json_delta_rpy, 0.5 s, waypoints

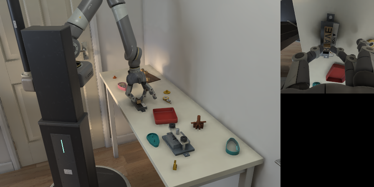R 183 -343 54, 3 -5 -100, 54 -84 6, 19, tips 0 -24 175, 30 99 175, 0 19 178, -30 94 177. Base. Camera -1171 -641 749, 88 19 -43, 18 -98 -5

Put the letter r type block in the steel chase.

{"arm": {"position": {"x": 1.1, "y": -0.3, "z": -5.1}, "rotation": {"roll": 0.0, "pitch": 0.0, "yaw": 1.5}, "grip": 0.03, "thumb": {"thumb_x": 0.0, "thumb_y": 8.5, "thumb_z": -2.5}, "index": {"index_x": 0.0, "index_y": -0.5, "index_z": 0.2}, "middle": {"middle_x": 0.0, "middle_y": -13.0, "middle_z": -4.5}, "ring": {"ring_x": 0.0, "ring_y": 0.8, "ring_z": 0.1}}, "base": {"forward": -0.1, "left": 0.0, "turn_left": 0.0}}
